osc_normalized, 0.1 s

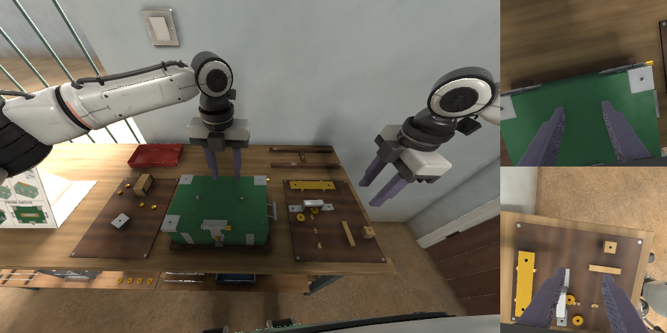R 376 -350 952, 0 0 -100, -99 13 0, 52. L 468 27 959, -1 0 -100, -18 -98 0, 52. Base. Head -6 46. Camera 151 -8 1314, 69 -7 -72, -10 -99 0

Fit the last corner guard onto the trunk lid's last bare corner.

[0.000, 0.000, 0.000, 0.000, 0.000, 0.000, 0.19, -0.018, 0.186, 0.003, -0.003, 0.000, -0.054, 0.16, 0.000, 0.000, 0.000, 0.000, 0.000]
